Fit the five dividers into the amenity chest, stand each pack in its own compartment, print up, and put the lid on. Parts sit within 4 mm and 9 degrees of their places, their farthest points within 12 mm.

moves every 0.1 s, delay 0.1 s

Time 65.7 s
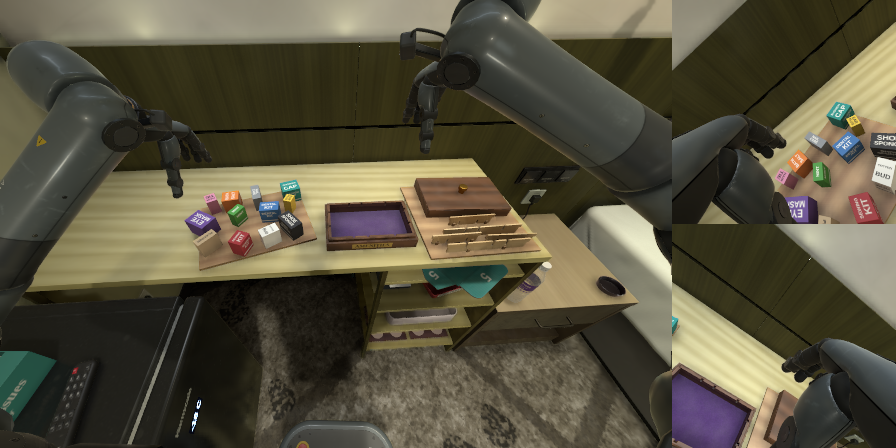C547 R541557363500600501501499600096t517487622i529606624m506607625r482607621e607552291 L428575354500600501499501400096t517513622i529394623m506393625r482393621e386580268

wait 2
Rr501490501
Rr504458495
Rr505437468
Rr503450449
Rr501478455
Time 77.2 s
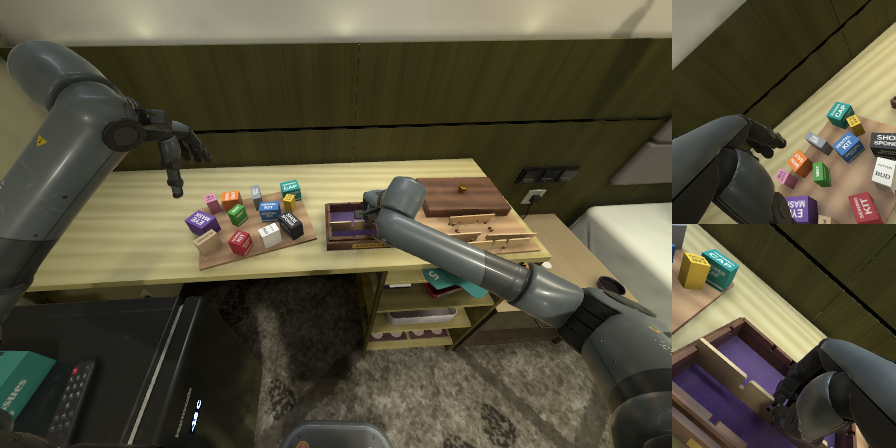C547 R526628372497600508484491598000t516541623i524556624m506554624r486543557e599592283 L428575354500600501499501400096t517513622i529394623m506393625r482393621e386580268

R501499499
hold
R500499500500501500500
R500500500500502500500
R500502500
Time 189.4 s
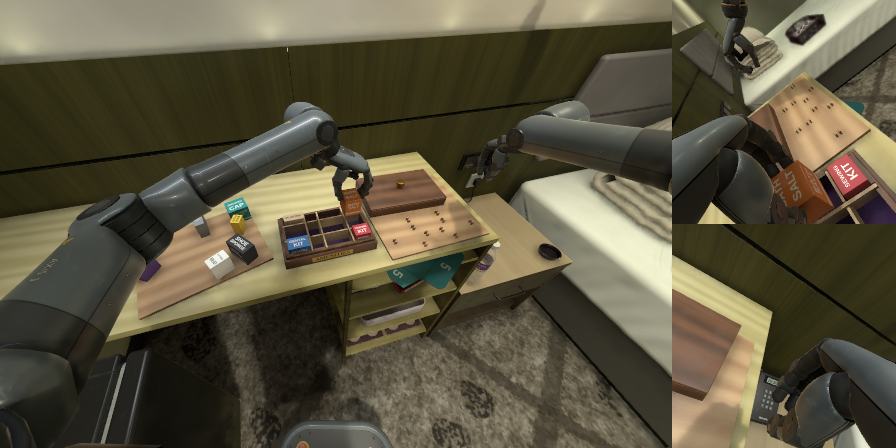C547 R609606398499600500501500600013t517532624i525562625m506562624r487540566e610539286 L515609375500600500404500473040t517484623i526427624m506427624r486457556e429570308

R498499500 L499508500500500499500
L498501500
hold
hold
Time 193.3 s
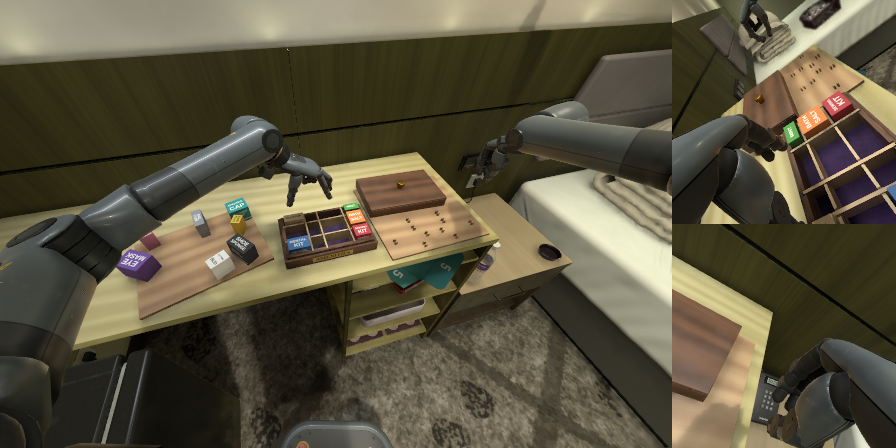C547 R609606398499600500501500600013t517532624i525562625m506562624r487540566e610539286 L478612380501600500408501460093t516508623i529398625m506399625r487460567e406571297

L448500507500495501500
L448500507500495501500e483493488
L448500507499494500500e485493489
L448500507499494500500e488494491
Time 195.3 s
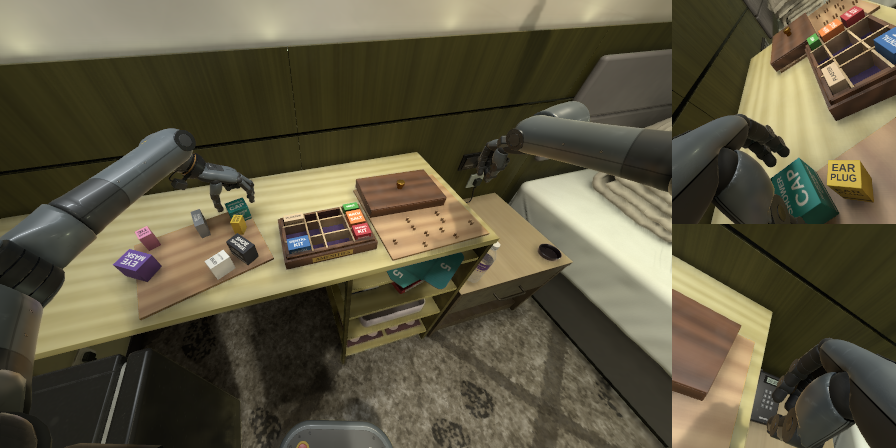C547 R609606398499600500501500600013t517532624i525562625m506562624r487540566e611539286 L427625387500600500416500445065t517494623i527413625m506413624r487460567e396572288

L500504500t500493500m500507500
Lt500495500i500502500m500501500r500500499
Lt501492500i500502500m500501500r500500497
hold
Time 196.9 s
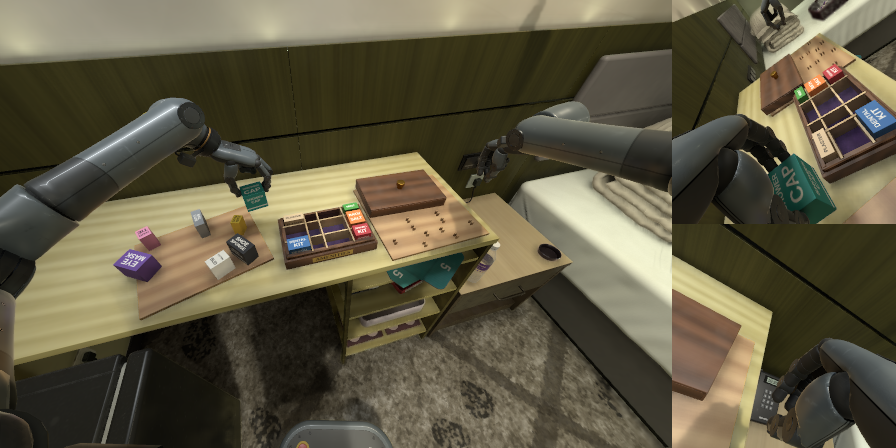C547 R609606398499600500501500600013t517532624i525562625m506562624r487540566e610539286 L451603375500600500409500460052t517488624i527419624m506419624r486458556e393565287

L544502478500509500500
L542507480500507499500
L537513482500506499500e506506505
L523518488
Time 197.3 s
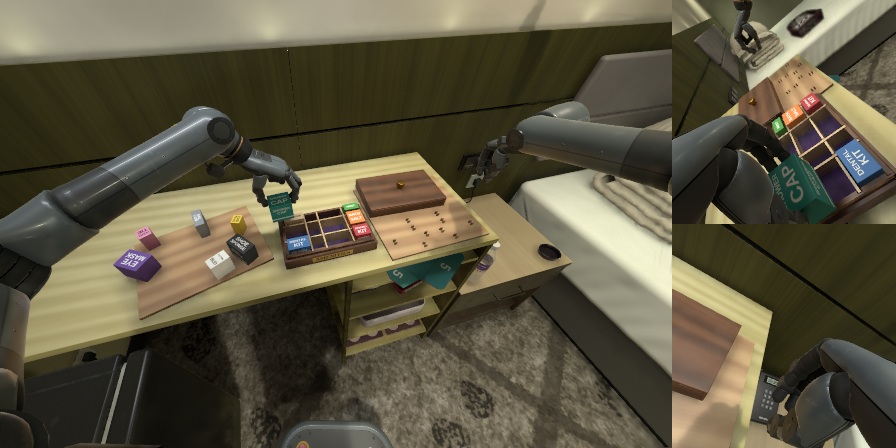C547 R609606398499600500501500600013t517532624i525562625m506562624r487540566e610539286 L470605366500600501404501471052t517488624i527419624m506419624r486458556e396568289

L509518495
R498499500 L501512498
L499504499
R500500500
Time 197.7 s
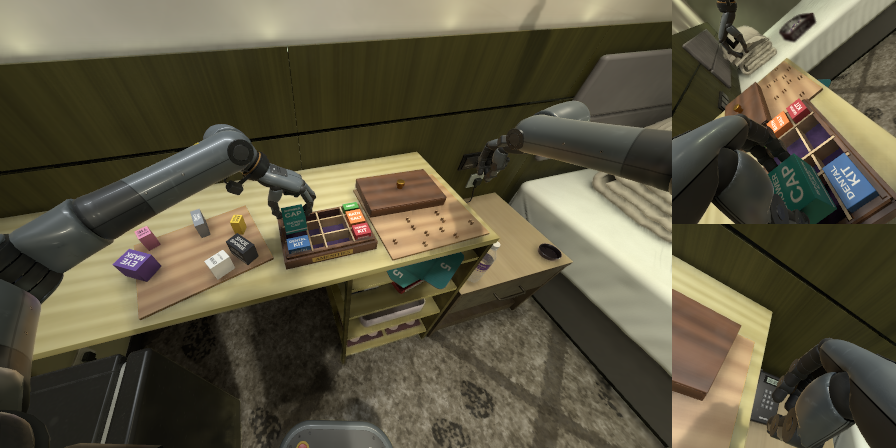C547 R609606398499600500501500600013t517532624i525562625m506562624r487540566e611539286 L474611364501600501404501473052t517488624i527419624m506419624r486458556e396570288

hold
L500501500
L500508500501501501500
L500515499502502502500
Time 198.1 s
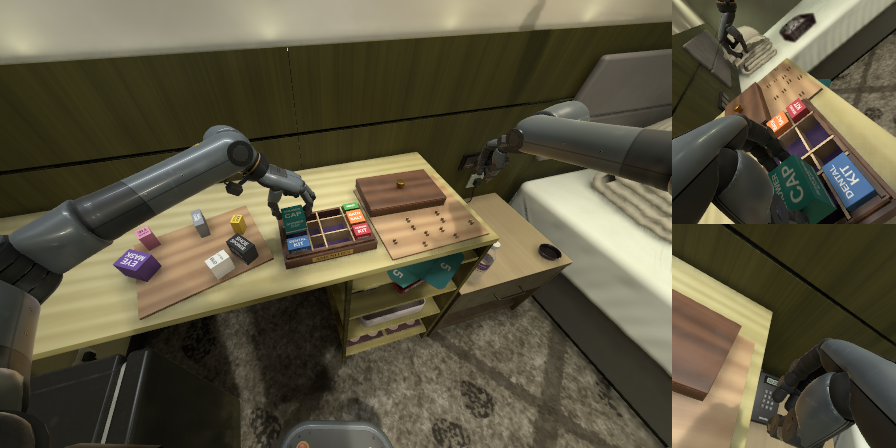C547 R609606398499600500501500600013t517532624i525562625m506562624r487540566e610539286 L474612364500600501404501473052t517488624i527419624m506419624r486458556e396570288

L500514499
L500510500
L500510500
L500512499500501500500
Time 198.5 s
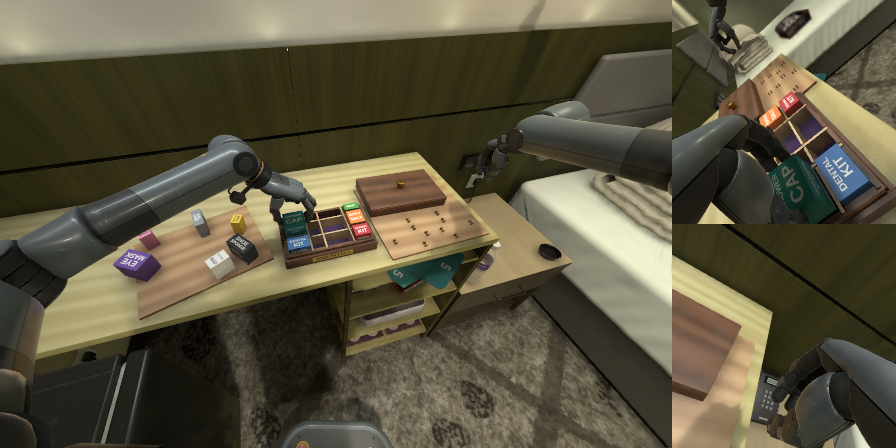C547 R609606398499600500501500600013t517532624i525562625m506562624r487540566e610539286 L474617364499600502403500474052t517488624i527419624m506419624r486458556e397572288

L500515499
L500516500
L500514500
L500510500
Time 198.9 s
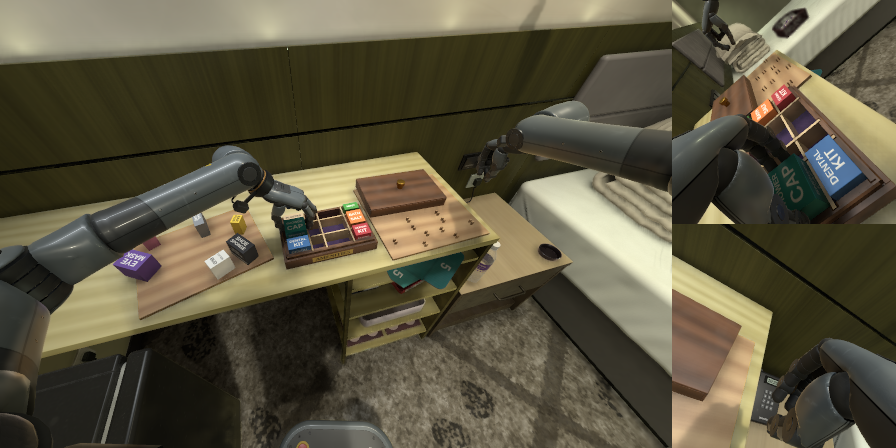C547 R609606398499600500501500600013t517532624i525562625m506562624r487540566e610539286 L474625363499600502403500475052t517488624i527419624m506419624r486458556e398575288

L500505500
hold
hold
R500500500
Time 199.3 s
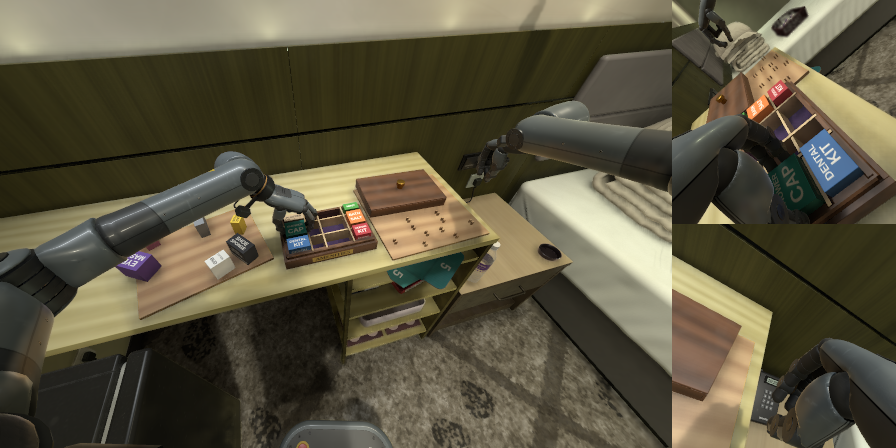C547 R609606398499600500501500600013t517532624i525562625m506562624r487540566e610539286 L474626364499600502403499475055t517489624i527418624m506418624r486458556e398575288

Lt500494499i500502500m500503500
Lt500498500i500501500m500501500
L500500500t500501500i500499500m500499500
L500499500t500501500i500499500m500499500
Lt500502500i500498500m500498500
Lt500502500i500497500m500497500
L500497500t500504500i500496500m500496500
L500486500t500503500r500501503
L497474500r500502506
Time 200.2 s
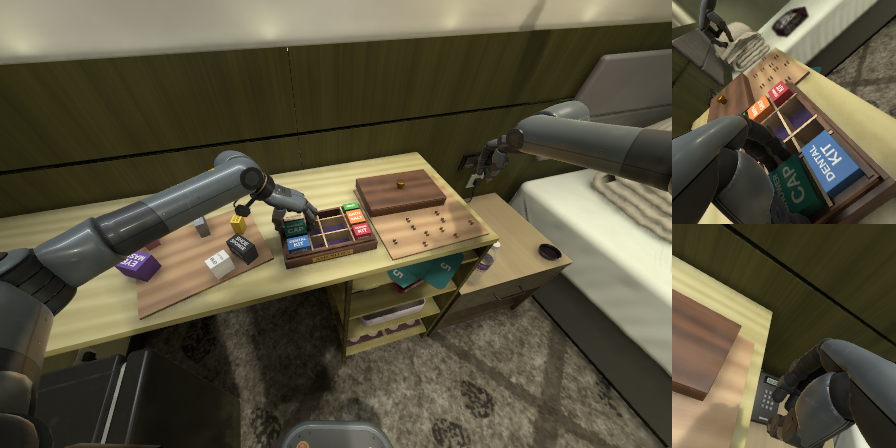C547 R609606398499600500501500600013t517532624i525562625m506562624r487540566e611539286 L474622364499600502403500475063t517493624i527414624m506414624r487458558e398575288

L483470503500504500500r500502506
L467473507499508500500r500501506
L455483510499510499500r500500505
L450493511499511499500
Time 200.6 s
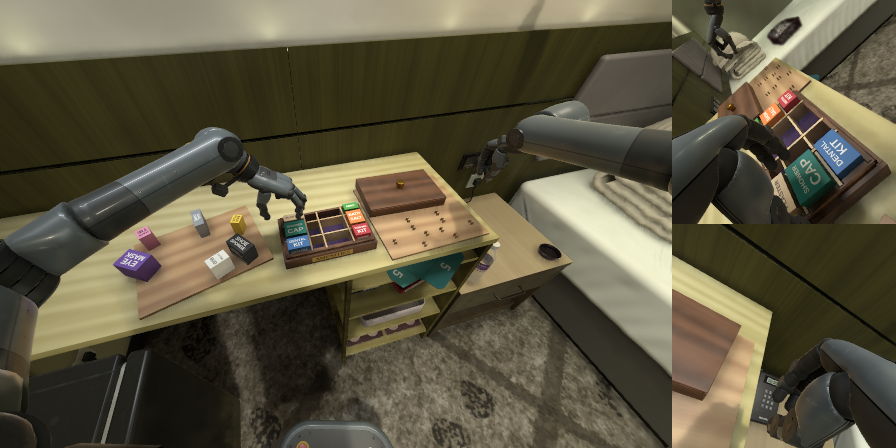C547 R609606398499600500501500600013t517532624i525562625m506562624r487540566e610539286 L462612366500600502401500484063t516493624i527414624m506414624r487460565e395570287

L448499511499511500500e498492500
L449501511499511500500
L451505510499510500500
L456511509499509500500
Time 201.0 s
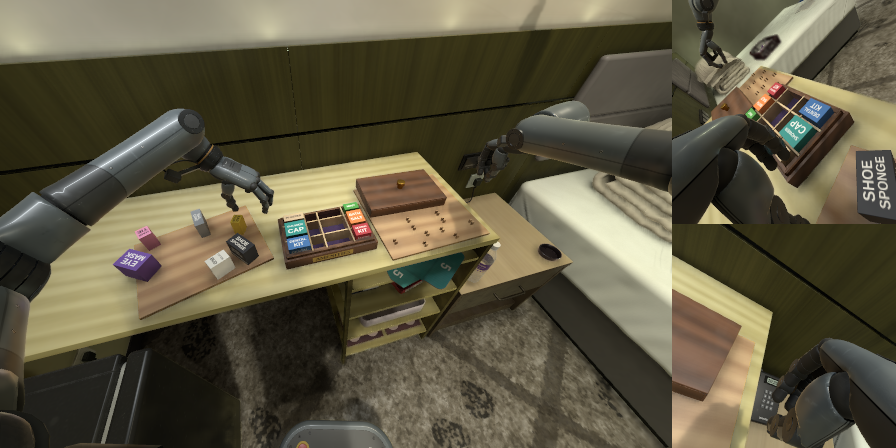C547 R609606398499600500501500600013t517532624i525562625m506562624r487540566e610539286 L437614371501600501400501502063t516493624i527414624m506414624r487460566e395568288

L470517507500506500500
L485520503500504500500
L494513501
L499504500500500501500
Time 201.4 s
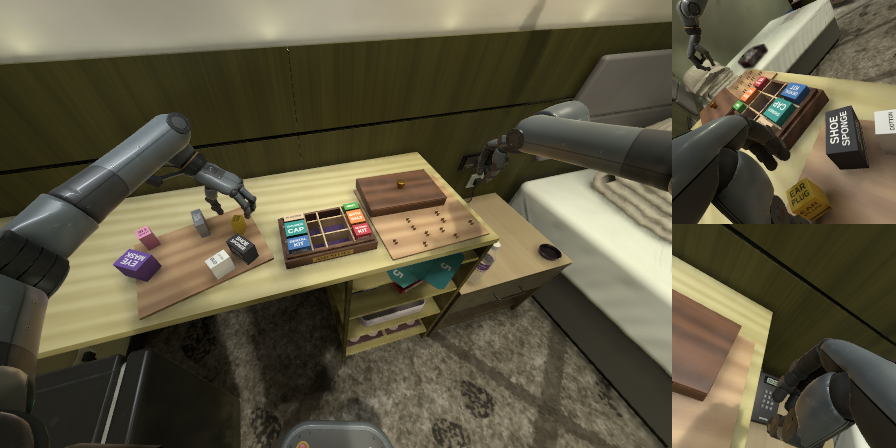C547 R609606398499600500501500600013t517532624i525562625m506562624r487540566e611539286 L431620372502600500400502507063t516493624i527414624m506414624r487460566e398570290

hold
hold
L500503500t500497500i500504501m500503501
L501507499500500501500t500492500i499510501m500508501
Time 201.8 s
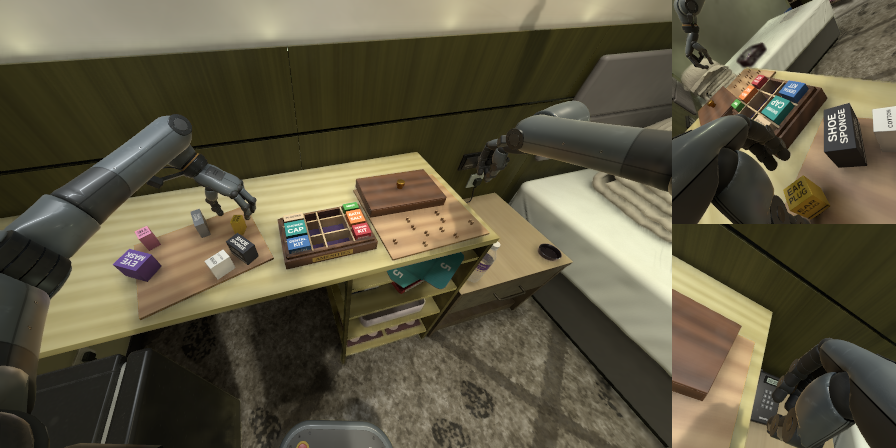C547 R609606398499600500501500600013t517532624i525562625m506562624r487540566e611539286 L431621372501600500400501507060t517492624i527416625m506415625r487460566e398570290

L501510499t500488500i499512500m500512500
L501510499t500489500i499511500m500512500
L500509499t500490500i499512500m500513500
L500507499t500491500i499513500m500512500
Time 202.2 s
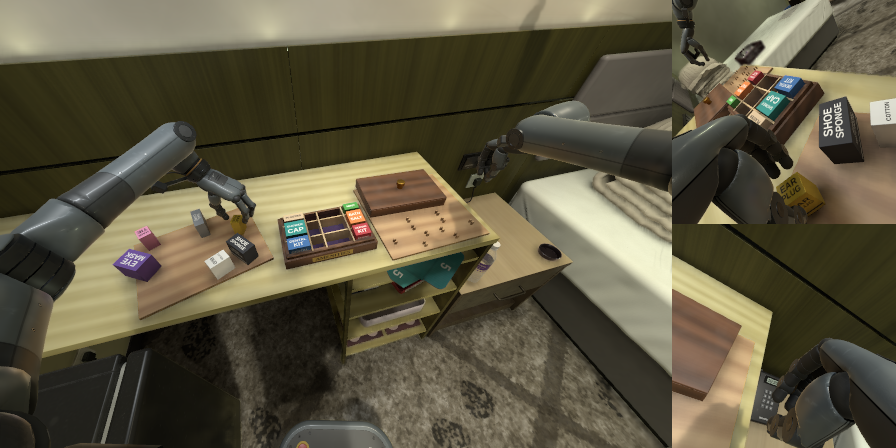C547 R609606398499600500501500600013t517532624i525562625m506562624r487540566e610539286 L431625372500600500400500507031t516478624i525431625m506431625r487460566e399571290

Lt500490500i499507500m500506500
L500501500t500490500i500505500m500506500
Lt501499499i500503499m500502499
Lt501496498i500506498m500504498r500500497
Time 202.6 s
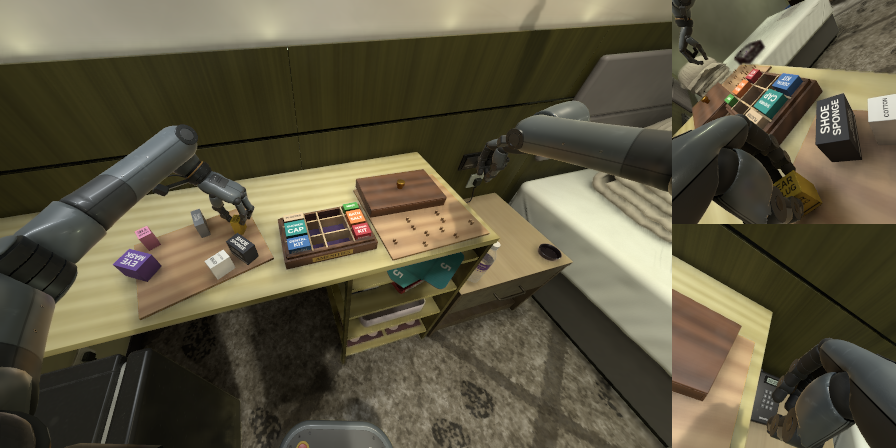C547 R609606398499600500501500600013t517532624i525562625m506562624r487540566e610539286 L431625372500600500400500507023t517475624i525436625m506436625r487460566e399572290

L500499500t501495498
L500487500t501490498i500506499m500505499r500500497
L500473500r500500497e495487498
L503461500500497500500r500500497e493482499
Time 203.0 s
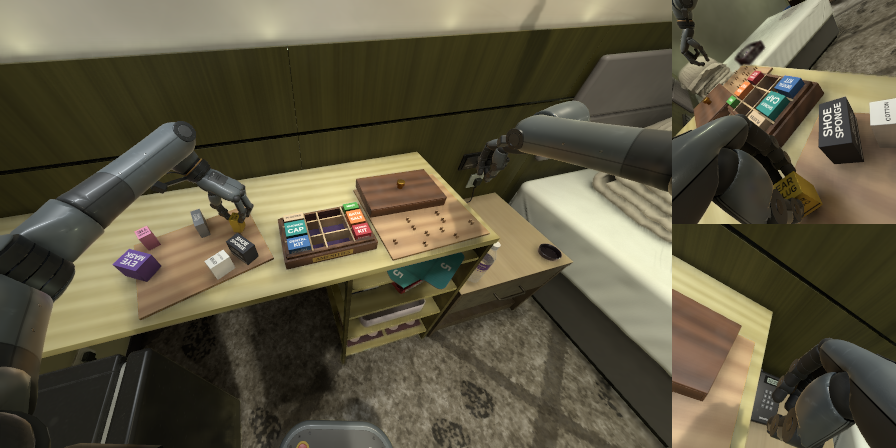C547 R609606398499600500501500600013t517532624i525562625m506562624r487540566e611539286 L432620372500600501400500507021t517475624i525438625m506437625r487460563e398569290

L507456501500493500500t501491498r500500497
L515464502500484500500
L522477503500475500500r500499497
L526487503500470500500
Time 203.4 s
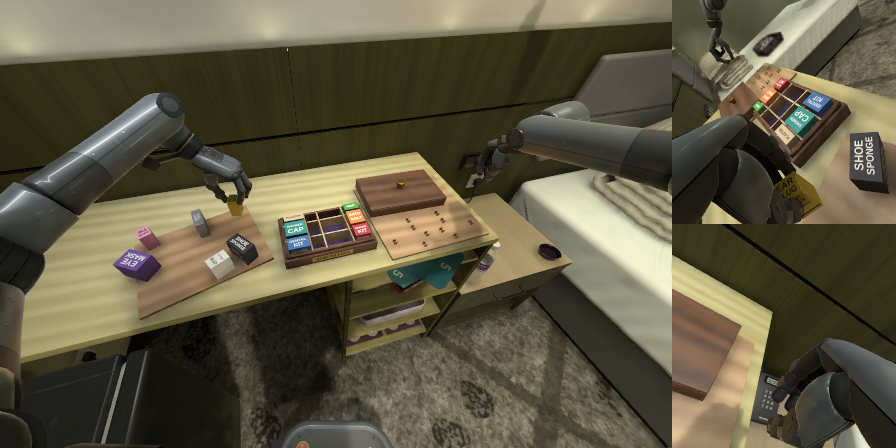C547 R609606398499600500501500600013t517532624i525562625m506562624r487540566e610539286 L437605373499600500401499484021t517475624i525438625m506437625r487459559e393564287

L528492503500469500500
L529496503500468500500r500499499
L529498503500468499500
L529500503500468499500
